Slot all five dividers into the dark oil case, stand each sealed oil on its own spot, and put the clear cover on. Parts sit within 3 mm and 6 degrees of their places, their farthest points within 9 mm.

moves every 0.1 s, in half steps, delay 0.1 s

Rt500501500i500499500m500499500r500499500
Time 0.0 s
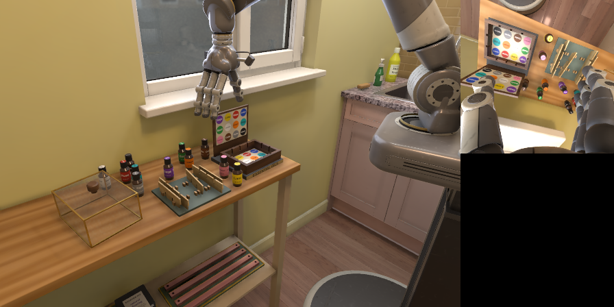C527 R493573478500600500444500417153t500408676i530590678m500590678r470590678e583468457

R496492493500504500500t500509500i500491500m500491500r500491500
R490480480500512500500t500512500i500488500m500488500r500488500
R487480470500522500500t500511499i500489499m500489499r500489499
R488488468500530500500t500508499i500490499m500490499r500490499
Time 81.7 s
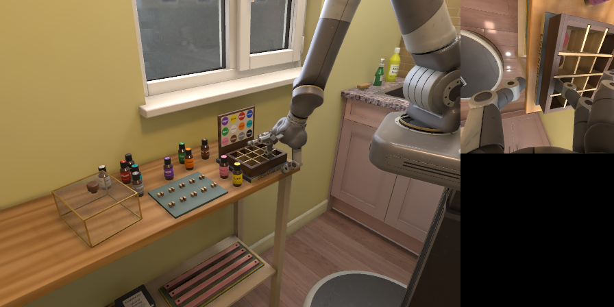C527 R540626477479595523437469571046t500467676i530619662m500537679r470625657e581468437

Rm500480494
Rm500481494
hold
hold
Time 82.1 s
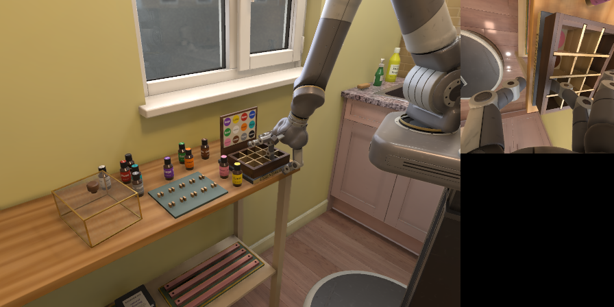C527 R540626477479595523437469571039t500467676i530619662m500529678r470625657e581468436

hold
Rm500488496
hold
Rm500490497
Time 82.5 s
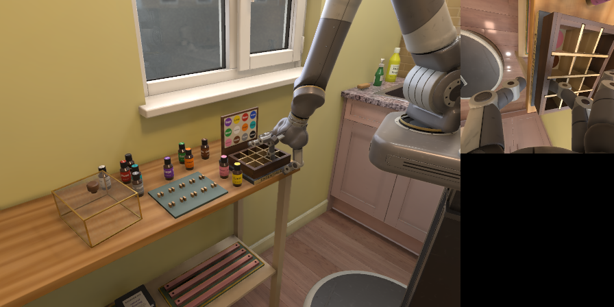C527 R541626477479595523437469571036t500467676i530619662m500526677r470625657e581468436

Rm500491498
Rm500492498
Rm500494498
Rm500495498
Rm500496499
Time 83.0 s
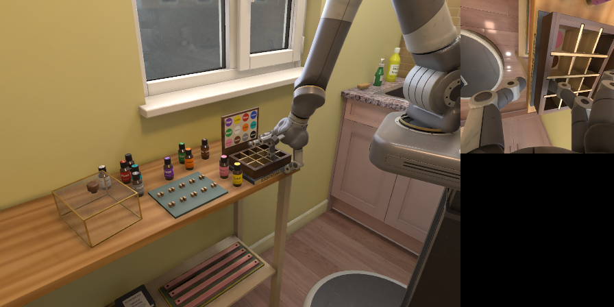C527 R541626477479595523437469571035t500467676i530619662m500525677r470625657e581468436

Rm500497499
R502486499t500493500m500505500
R500464500m500508500
R501436502m500509500
R500414504m500508501
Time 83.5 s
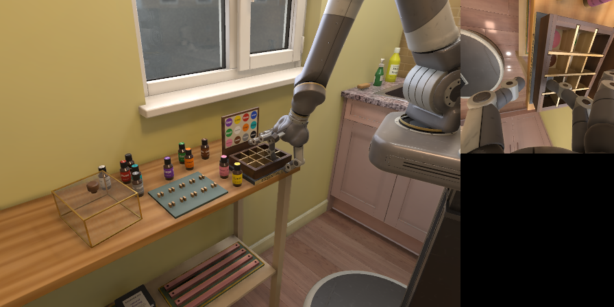C527 R541622476479595523437469571043t500463676i530619662m500529677r470625657e586465436

R496406509501492497500t500499500
R493412516500482496500m500503501
R489424528500474493500
R485436537502470492500
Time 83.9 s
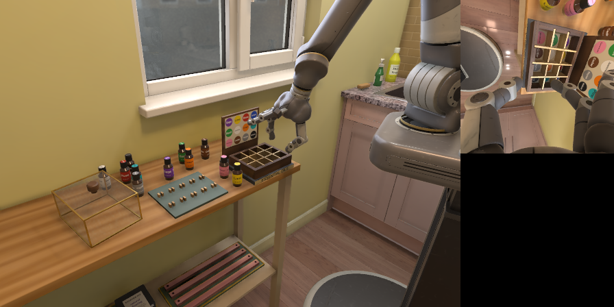C527 R540603478479595521431470566053t500461676i530619662m500536678r470625657e608457440

R482448543502466492500
R480454549502466492500
R481456553502466492500
R483460554503466493500
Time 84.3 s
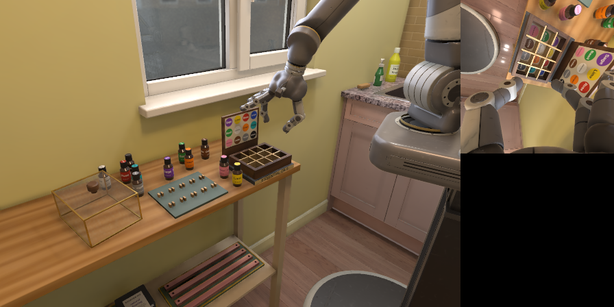C527 R537590488480596517416474547053t500461676i530619662m500537678r470625657e615455445

R484464556503466493500
R486466559505464492500
R488470563506464494500
R492476565506466494500
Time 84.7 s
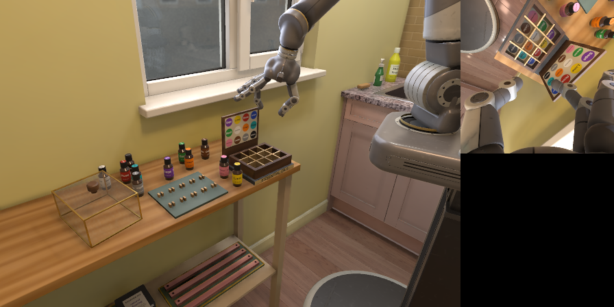C527 R534583498480597514406477525053t500461676i530619662m500537678r470625657e613456447

R496484568506466494500
R494490569507466496500
R488504565507466496500
R481516562507466496500
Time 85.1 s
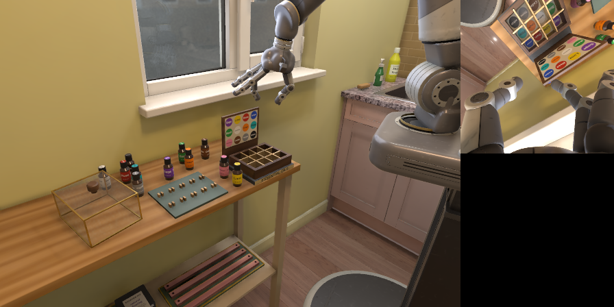C527 R532578515481597513402481495053t500461676i530619662m500537678r470625657e608457451

R474528555507466496500
R470536548508466498500
R466542541508466498500
R465548535508466498500
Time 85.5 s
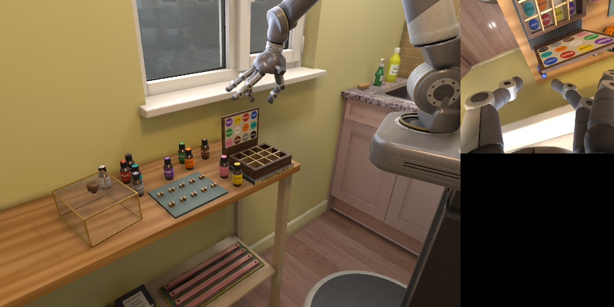C527 R528582526481597512405485472053t500461676i530619662m500537678r470625657e596462458

R461554532507468500500
R458558532507470500500
R457562533505480501500
R454570532e443550536
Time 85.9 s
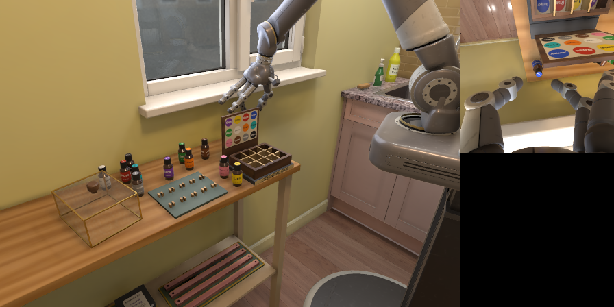C527 R518595535480597512417489445053t500461676i530619662m500537678r470625657e586469467

R464564526e451546527
R481548511e472530519
R495524503e488512512
R500508500e498502504
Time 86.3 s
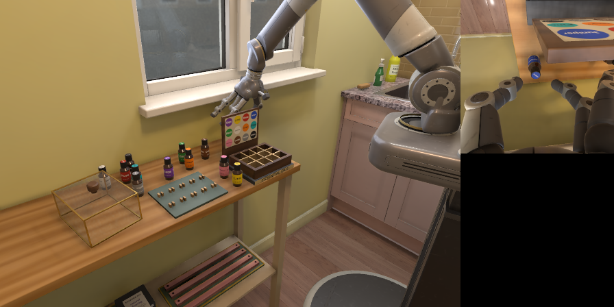C527 R511608540479597512419490442053t500461676i530619662m500537678r470625657e575479474

Re501500502
hold
Rt500502500m500498500
R500510500500498500500t500510500m500490500
